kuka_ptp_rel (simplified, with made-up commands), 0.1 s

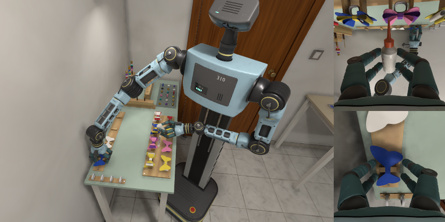R joints 39 38 -60 45 -114 60 59, 483 -404 22, 0 0 -100, -55 83 0, 53, tips 18 -34 131, 19 35 131, -19 35 131, -19 -34 131. L joints -8 15 -80 97 -65 -20 -27, 173 -204 167, 43 -85 -31, 89 45 0, 27, tips 19 21 131, 19 -23 131, -19 -22 131, -19 21 131. Torso joints 889. Base. Camera 789 241 963, -63 -43 -65, -61 79 7

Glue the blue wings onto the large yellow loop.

R: GRIP(43.0)
L: GRIP(12.5)
